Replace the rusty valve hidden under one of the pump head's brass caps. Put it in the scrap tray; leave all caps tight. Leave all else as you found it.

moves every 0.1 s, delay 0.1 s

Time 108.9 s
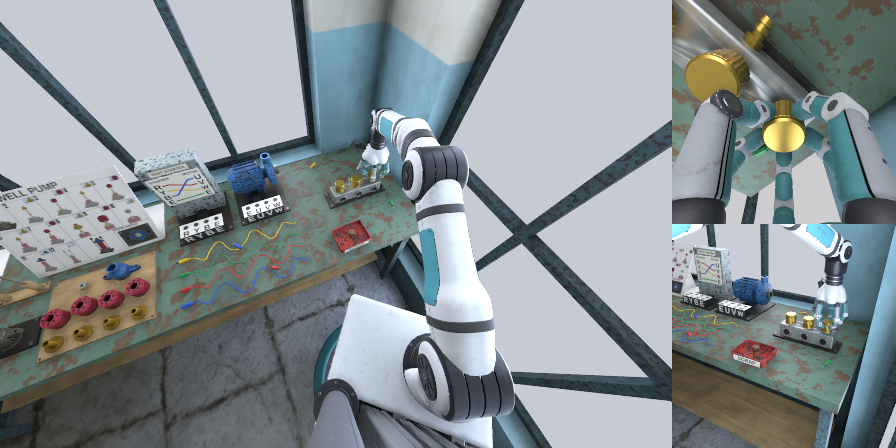C559 R539679423500600500600500509036t500474645i525492645m515521645r485521645l475492645e547580327 E518558

R500498499500553500500
R501498499500552500500
R501498499501546500500
R501498499500536500500t500521488i470511479m482475481r519474480l530507481
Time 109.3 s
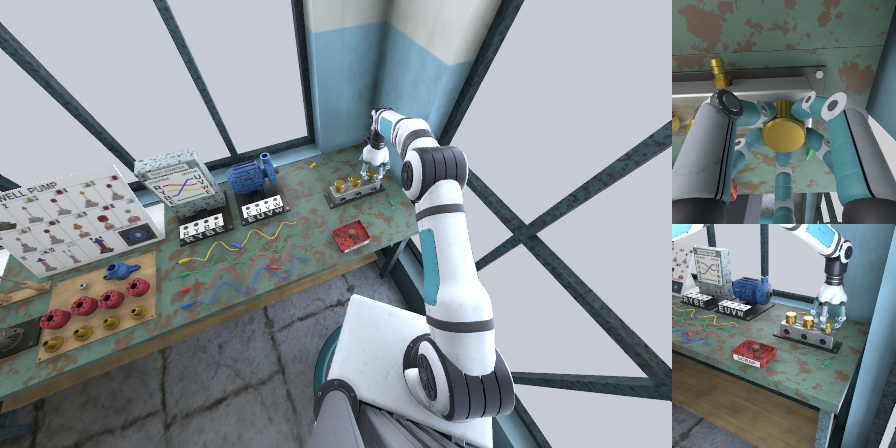C559 R539679423500600500577500437036t500474645i525492645m515521645r485521645l475492645e547581327 E518558

R501498499500521500500t500508497i488504495m493491495r507490495l511503495
R501498499500508500500t500499500i500500501m500500501r500500501l500500501
Ri501500500m501500500r500501500l499500500
R500499499500497500500t500499499
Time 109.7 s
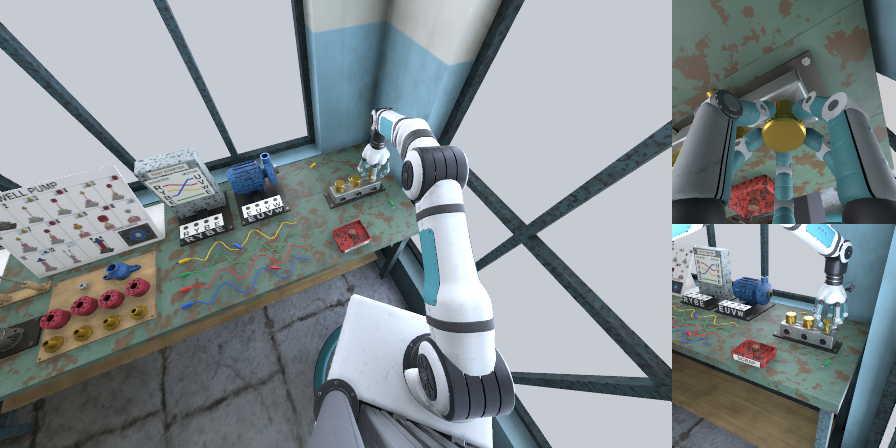C559 R539678423500600500551500414038t500473646i526492646m516522646r484522646l474492646e547580327 E518558

R500499499500485500500i500500499m500500499r500500499
R501499499500471500500t500498499i502499499m501501499r499501499l499499499
R501498498500459500500t500496500i503498499m503502499r498503499l497499499
R501498498500450500500i503498500m503502499l497499499
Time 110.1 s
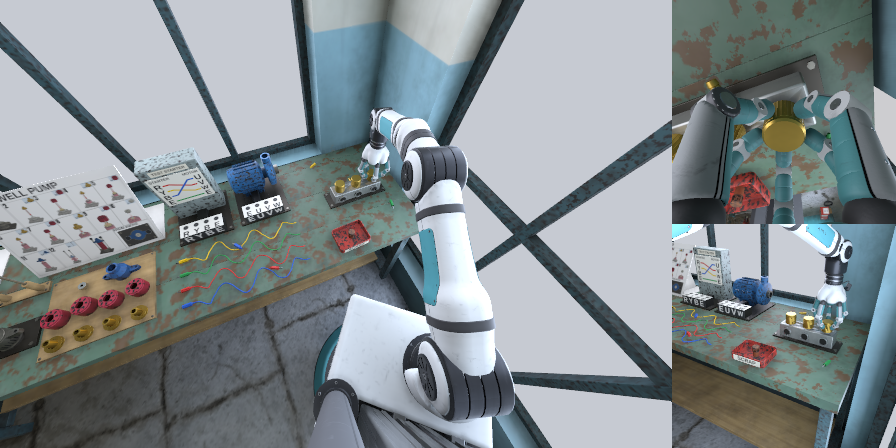C559 R539678423500600500568500427042t500471645i527492646m517524646r482523646l473491646e547581327 E518558

R500498499500446500500t500499500m502502500l497499500
R500499499500446500500t500499501i503499501m501502501r499502501l497499501
R500499498500446501500t500498501m501502501r499502501
R501499498500446501500i503499501m501502501r499502501l498499501
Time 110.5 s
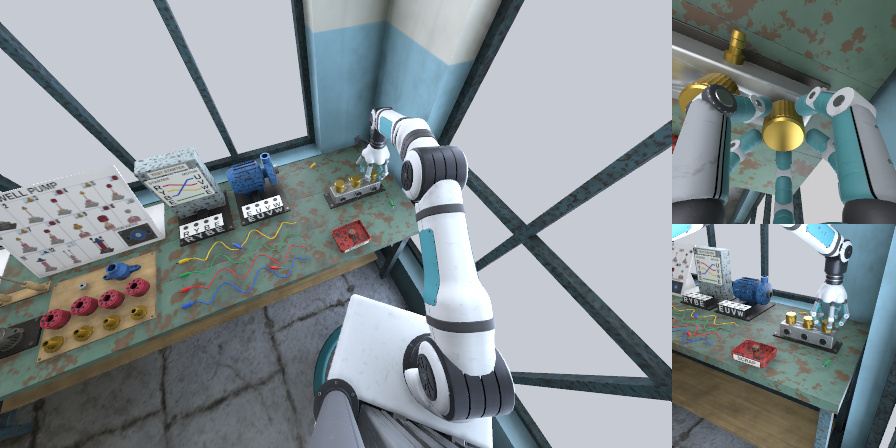C559 R539678423501600500600499494048t500468645i530490646m519526645r481526646l469490645e547580327 E518558

R501498499500446500500t500498501m501502501
R501498499500446500500
R500499499500446500500i501500500
R501499499500446500500
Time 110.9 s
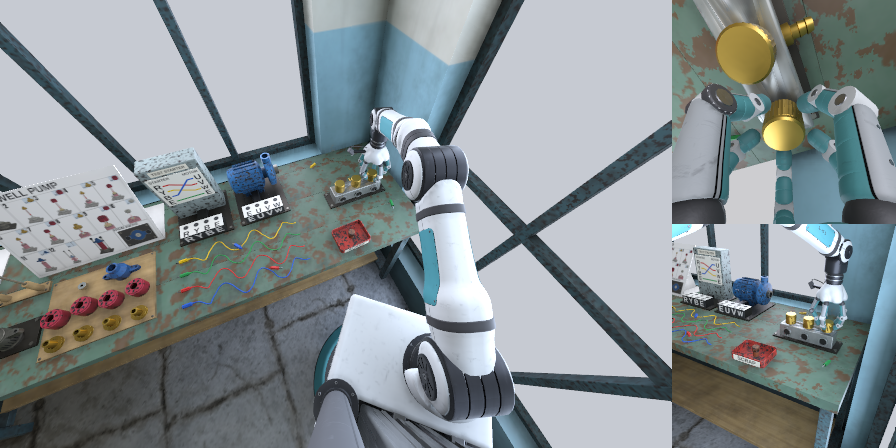C559 R539678423500600500574500568052t500466646i533489647m520528646r480528646l468489646e547580327 E518558

R501499499500445500500
R501498498500445500500
R500498498500446500500
R500498499500446500500
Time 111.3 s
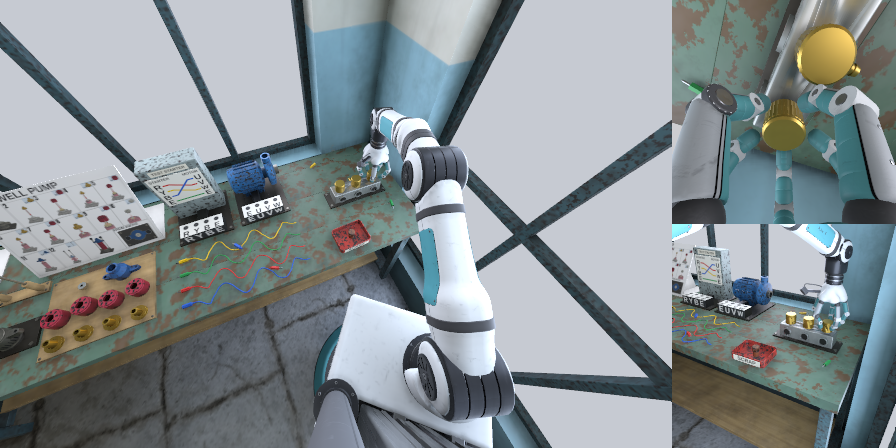C559 R539678423500600500502500600053t500465646i533489646m520528646r480528646l468489646e547580327 E518558

R500499499500446500500
R501499499500446500500
R501498498500446500500
R501498498500446500500
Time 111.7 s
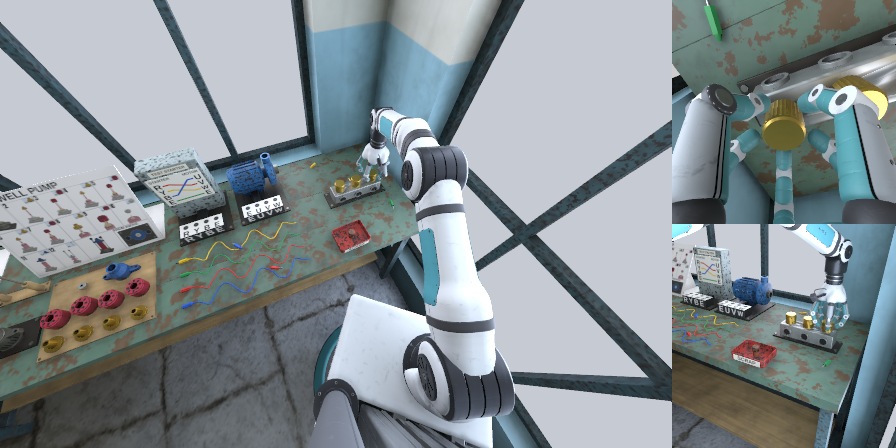C559 R539678423500600500430500571053t500465646i533489646m520528646r480528646l468489646e547580327 E518558

R500499499500445500500
R500499499500447500500t500501500i499501500m499499500r501499500l500500501
R500498499500454500500t500505500i496502500m497496500r503496500l504501500
R501498499501464501500
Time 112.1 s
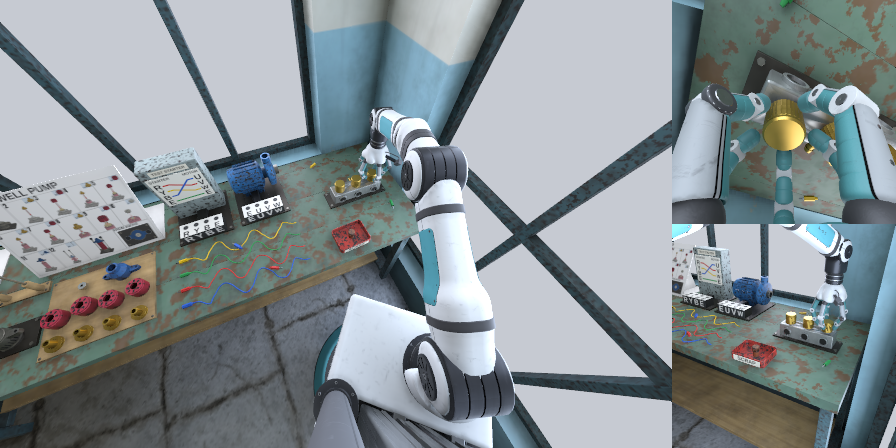C559 R539678423500600500400500499052t500466646i533489646m520528646r480528646l467489646e547580327 E518558

R501499499501479501500t500505500i495501500m497496500r503496500l505502500
R501499498500493500500t500505500i495501500m497496500r503496500l504502500
Rt500504500i495501500m497496500l504502500
Rt500504498i493502497m496494497r504494497l507502497
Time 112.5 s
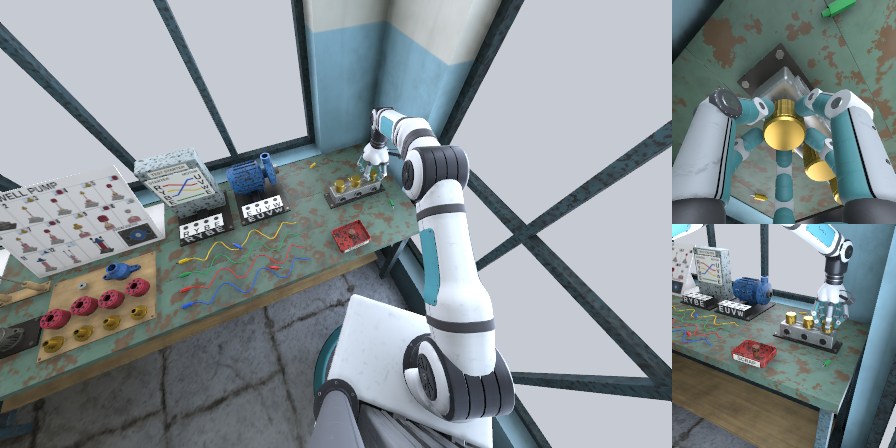C559 R539678423500600500406500465041t500472647i528491647m517524647r483523647l472491647e547580327 E518558

R501499499500503500500t500516491i478507488m486481487r514481487l522507488
R501499499500514500500t500519489i475508485m484478484r517477484l525508485
R501498499500528500500t500519490i475509485m484478484r517477484l526508485
R500497499500541500500t500524486i469511479m480473478r520472478l532509479
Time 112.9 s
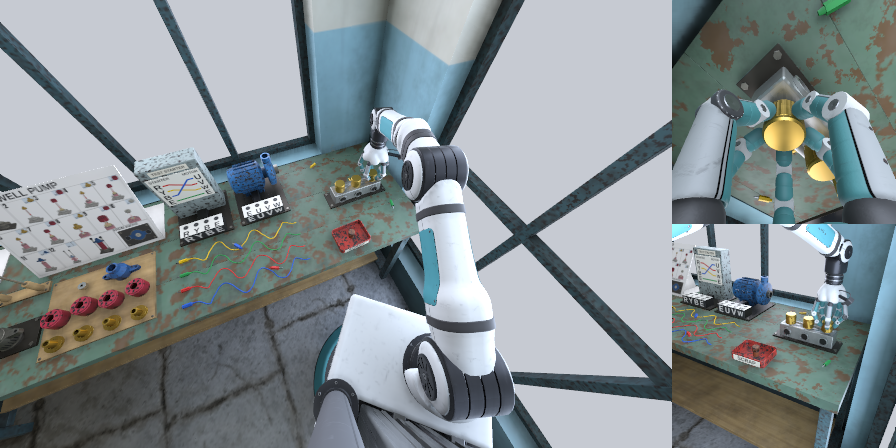C559 R539678423500600500404500474037t500474645i525491645m516521646r485521646l475492645e547580327 E518558

R500497499500550500500t500527483i465512474m477469473r522469473l535510474
R501497498501553500500t500529482i463513472m476468471r523468471l537511473
R501497498501554500500
R500497499500555500500t500528482
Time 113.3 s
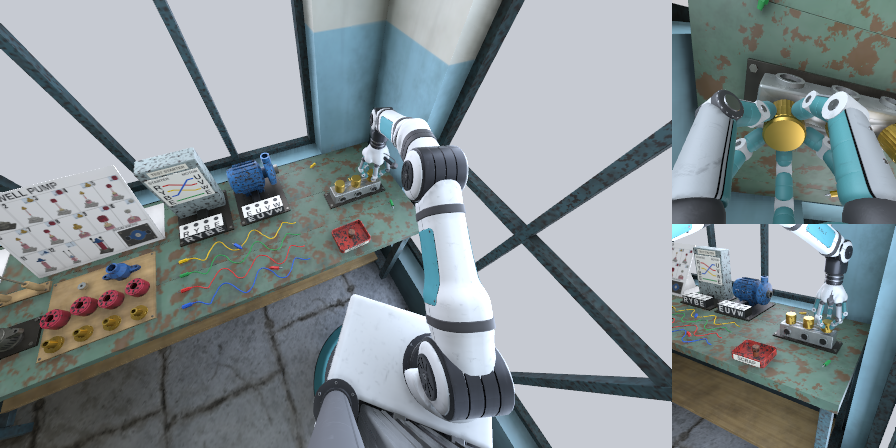C559 R539678423500600500408500540036t500474645i525492645m516521645r485521645l475493645e547580327 E518558

R500497499500555500500l537510473
R500497499500554500500
R500497499500554500500
R500497499500554500500
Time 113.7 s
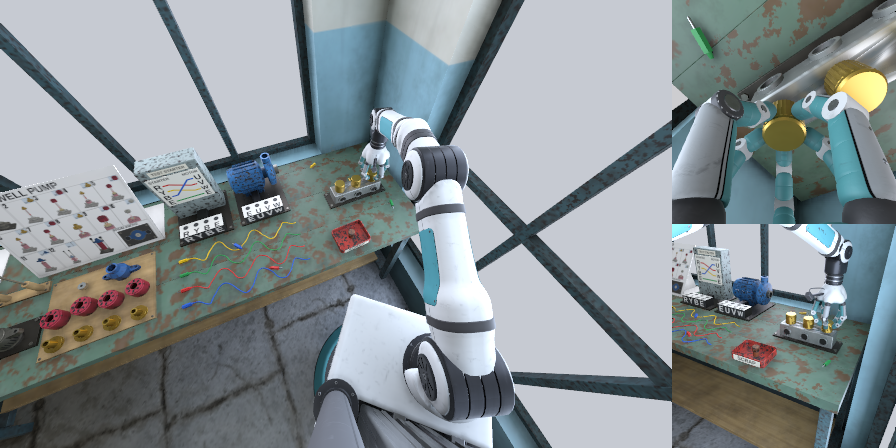C559 R539678423500600500466500594036t500474645i525492645m516521645r485521645l476493645e547580327 E518558

R500497499501555500500
R500497499501555500500
R500497499500554500500
R501497499500554500500
